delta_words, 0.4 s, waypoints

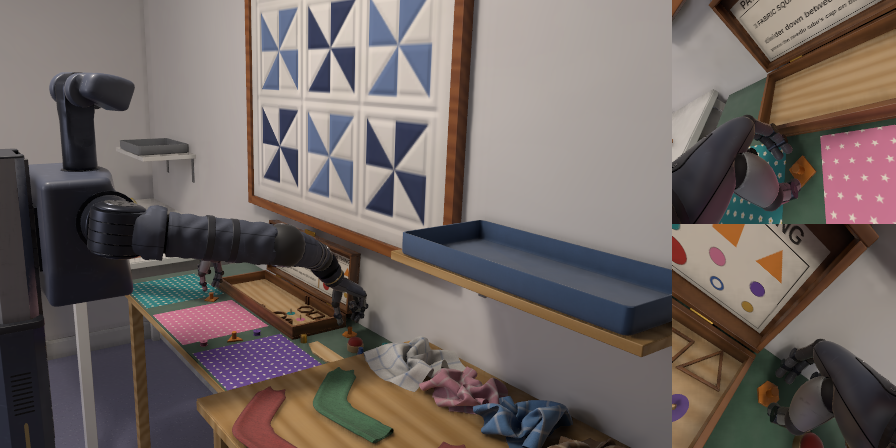R 41 655 1658, 0 100 0, 84 0 54, 34, tips 15 23 124, 24 71 126, 6 71 125, -10 40 66, -21 39 60. L -389 655 1928, 0 100 0, -50 0 -86, 33, tips 15 -23 124, 23 -71 125, 6 -71 125, -10 -40 66, -21 -39 59. Base. Camera 705, 0 23 97, 100 -1 0

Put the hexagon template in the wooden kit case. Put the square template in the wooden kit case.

R right 3 down 29 away 2 tipaway 0 close 1t500500500i500500499m500499500r500500500l500500499 L right 1 down 30 tipaway 0 open 1t500500500i500500500m500501500r500500500l499500501 B500500500
